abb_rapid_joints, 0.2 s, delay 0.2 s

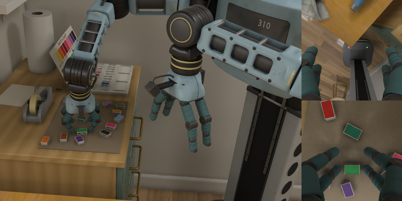R joints 90 46 -114 91 -97 83 71, 469 -299 826, -13 -28 -95, -91 41 0, 41, tips 19 -29 131, 19 29 131, -19 28 131, -19 -28 131. L joints 96 35 -84 106 -82 98 -18, 431 93 1027, 0 0 -100, 0 -100 0, 112, tips 19 66 131, 19 -66 131, -19 -66 131, -19 66 131. Torso joints 683. Base. Camera 872 551 1446, -54 -68 -49, -80 59 6
T_ROB_R: MoveAbsJ [89.9,45.8,-113.8,91.0,-96.6,83.2,71.3], vmax, fine, tool0;
T_ROB_R: g_MoveTo 41.1;
T_ROB_R: Set_thumb [18.6,-28.7,131.3];
T_ROB_R: Set_index [18.6,28.5,131.2];
T_ROB_R: Set_middle [-18.6,28.4,131.5];
T_ROB_R: Set_ring [-18.6,-27.9,130.7];
T_ROB_L: MoveAbsJ [96.5,35.0,-83.7,106.2,-82.1,98.1,-18.0], vmax, fine, tool0;
T_ROB_L: g_MoveTo 111.7;
T_ROB_L: Set_thumb [18.6,66.1,131.0];
T_ROB_L: Set_index [18.6,-66.1,131.1];
T_ROB_L: Set_middle [-18.6,-66.1,131.1];
T_ROB_L: Set_ring [-18.6,66.1,131.0];
Set_torso [683.4];
Set_base [0.0,0.0,0.0];

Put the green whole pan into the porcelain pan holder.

T_ROB_R: MoveAbsJ [89.9,45.9,-113.9,91.0,-96.7,83.0,71.4], vmax, fine, tool0;
T_ROB_R: g_MoveTo 31.3;
T_ROB_R: Set_thumb [18.6,-23.7,131.3];
T_ROB_R: Set_index [18.6,23.5,131.2];
T_ROB_R: Set_middle [-18.6,22.4,131.5];
T_ROB_R: Set_ring [-18.6,-23.9,131.7];
